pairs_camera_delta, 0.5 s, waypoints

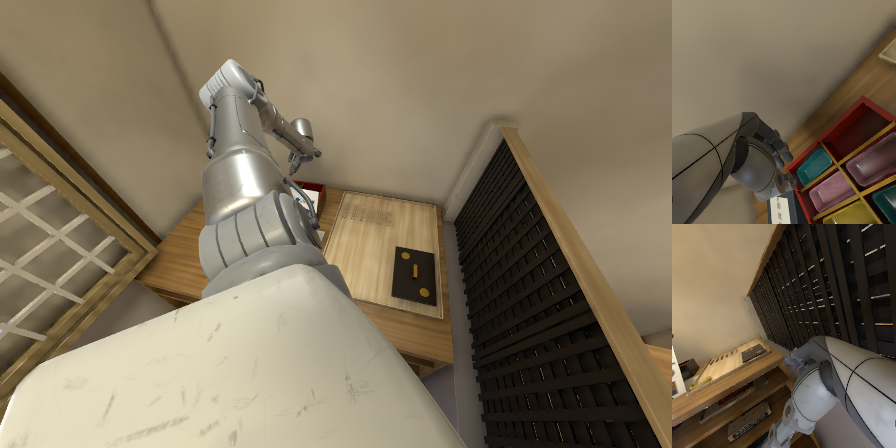R 152 568 351, -37 -23 90, 85 -47 23, 104, tips 9 -10 133, 25 112 135, 6 113 135, -11 113 131. L -192 -237 998, -46 70 55, -8 58 -81, 16, tips 16 -34 134, 24 -66 135, 6 -65 135, -11 -43 71. Base. Head 64 48. Camera 764, 0 -66 -75

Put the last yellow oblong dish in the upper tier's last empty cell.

R: position x=+0 y=+0 z=+0 rotation rx=+0.0 ry=-0.1 rz=+0.1 thumb thumb_x=+0 thumb_y=+0 thumb_z=+0 index index_x=+0 index_y=+0 index_z=+0 middle middle_x=+0 middle_y=+0 middle_z=+0 ring ring_x=+0 ring_y=+0 ring_z=+0 | L: position x=+161 y=+84 z=-86 rotation rx=-0.8 ry=+5.0 rz=-21.8 grip=+1 thumb thumb_x=+0 thumb_y=+0 thumb_z=+0 index index_x=+1 index_y=+0 index_z=+0 middle middle_x=+0 middle_y=+0 middle_z=+1 ring ring_x=+0 ring_y=+0 ring_z=+0 | base forward=+0 left=+0 turn_left=+0.0
